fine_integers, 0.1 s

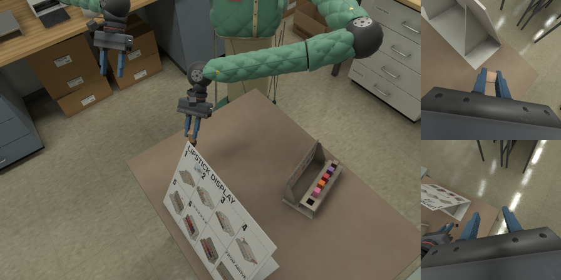R 736 -383 1254, 63 -11 -77, -18 -98 0, 50. L 809 -137 1046, 60 -14 -79, -23 -97 0, 19. Base. Camera 1461 97 1931, -58 -15 -80, -14 99 -8
73601,-38304,125421,28885,-2574,10477,5015,80861,-13664,104616,28812,-3276,9941,1909,0,0,0

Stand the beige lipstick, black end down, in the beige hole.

73542,-38300,125409,28873,-2569,10480,5015,80232,-8472,106664,28702,-3646,9901,17,0,4,5
